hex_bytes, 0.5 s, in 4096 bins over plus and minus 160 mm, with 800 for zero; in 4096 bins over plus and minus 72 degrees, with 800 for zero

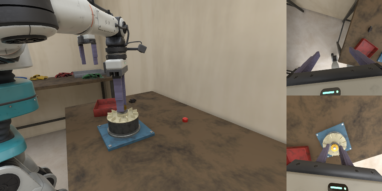R -87 185 498, 0 100 1, -3 1 -100, 42. L -351 53 968, 0 100 0, 78 0 -63, 128. Base. Camera 292, -1 29 96, 100 5 0

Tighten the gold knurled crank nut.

8048087FA7F77FB168AC1800800800800800800000800800800
